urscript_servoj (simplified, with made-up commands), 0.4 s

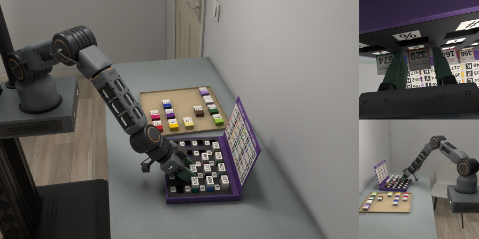R joints 47 56 81 76 28 -106, 557 -402 54, 68 -7 -73, 10 99 0, 43. Torso joints 525. Base. Camera 383 -1138 804, 15 79 -59, 98 -18 2
servoj([0.8132, 0.9844, 1.4089, 1.3203, 0.4827, -1.8481])
rq_move(137)
set_torso([0.525])
set_base([0.000, 0.000, 0.0000])

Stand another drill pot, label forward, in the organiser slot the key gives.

servoj([0.8179, 0.9053, 1.4803, 1.1773, 0.4695, -1.8300])
set_base([0.000, 0.000, 0.0002])
